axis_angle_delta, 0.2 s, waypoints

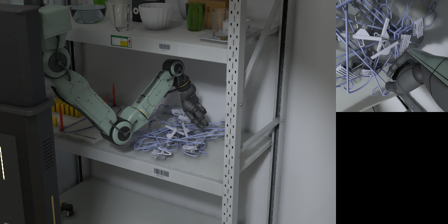R 620 -331 103, -12 -75 -65, 71 39 -59, 14, tips 20 39 149, 30 73 150, 8 73 150, -14 48 80. Base. Camera -1274 -1101 901, 84 41 -35, 44 -90 -1

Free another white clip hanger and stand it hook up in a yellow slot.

position: 0.1 0.0 -0.2; rotation: 0.21 0.53 0.82 1.5; thumb: 0.0 0.0 0.0; index: 0.0 0.0 0.0; middle: 0.0 0.0 0.0; ring: -0.1 0.0 0.0
base: 0.0 0.0 0.0
